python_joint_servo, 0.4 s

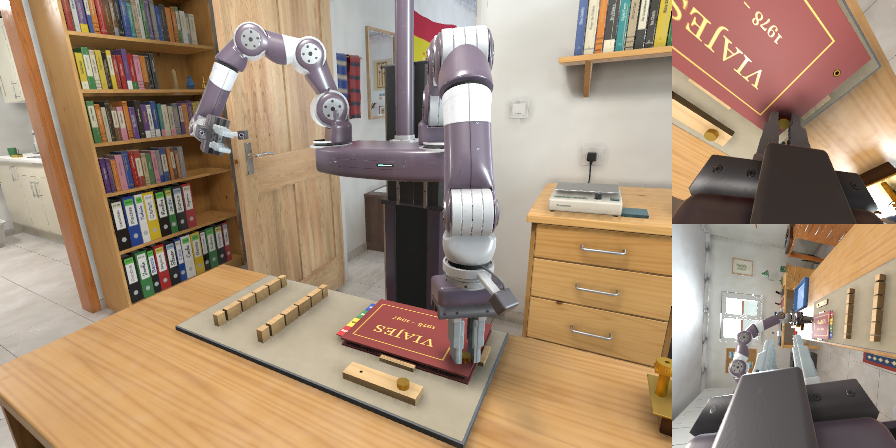R joints 37 20 44 88 -110 -92 99, 412 -203 350, 32 94 -13, 26 -22 -94, 26. L joints 30 59 23 67 -1 31 -167, 449 422 41, -1 0 -100, -67 75 1, 17. Torso joints 784. Base. Camera 959 629 415, -71 -64 -29, -65 75 -6
right.servo_j([0.650, 0.345, 0.760, 1.544, -1.920, -1.597, 1.724])
right.gripper.move(0.026)
left.servo_j([0.523, 1.037, 0.408, 1.166, -0.020, 0.548, -2.919])
left.gripper.move(0.017)
torso.move(0.784)
base.move(0.000, 0.000, 0.000)

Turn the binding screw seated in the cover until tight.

left.servo_j([0.525, 1.040, 0.408, 1.159, -0.010, 0.555, -2.164])
left.gripper.move(0.031)
